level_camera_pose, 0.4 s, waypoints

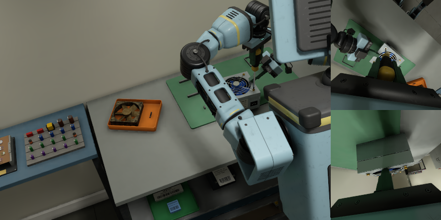R 233 1122 1232, -78 59 -20, 24 0 -97, 0. L 231 963 1170, 1 100 0, -75 1 -66, 31. Base. Camera 1235, -9 71 69, 99 13 0
R558780558422559480524500403000 L558741543501600500425501434031 B500500500

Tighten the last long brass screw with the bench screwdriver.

R558782558423561480524499403000 L558741544501600500510500401000
